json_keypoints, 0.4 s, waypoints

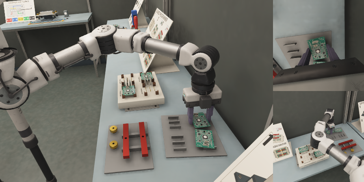R 840 -18 21, 1 0 -100, 100 1 1, 51. Base. Camera 625 -538 474, 1 86 -52, 99 -6 -8
{"arm": {"points": [838.8, -18.0, 141.0, 804.7, -18.3, 20.6, 875.9, -17.9, 21.4]}, "base": [0.0, 0.0, 0.000]}

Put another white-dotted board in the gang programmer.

{"arm": {"points": [830.9, -7.2, 204.6, 800.8, -7.5, 84.2, 864.0, -7.1, 85.0]}, "base": [-0.2, 0.1, 0.000]}
